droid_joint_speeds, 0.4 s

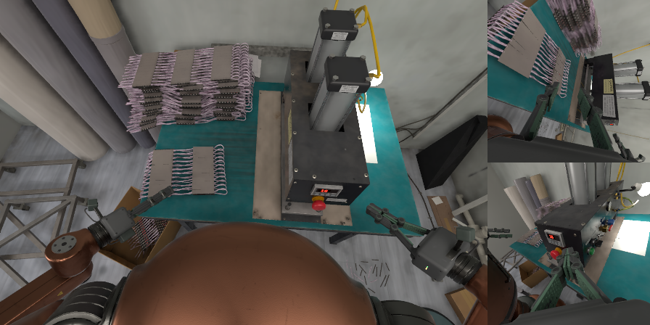R joints -27 26 53 138 -75 81 -44, 305 -327 1022, 69 60 -41, 66 -75 0, 0. L joints -58 70 8 145 -35 2 -38, 339 271 936, 73 -54 -42, 3 -59 81, 47. Torso joints 357. Camera 110 5 1637, 46 3 -89, 7 -100 0

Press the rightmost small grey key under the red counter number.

[-0.03, -0.23, -0.20, 0.15, -0.19, -0.06, -0.07, 1.00, -0.16, 0.00, 0.70, -0.16, -0.71, 0.54, 0.86, 0.64, 0.003]
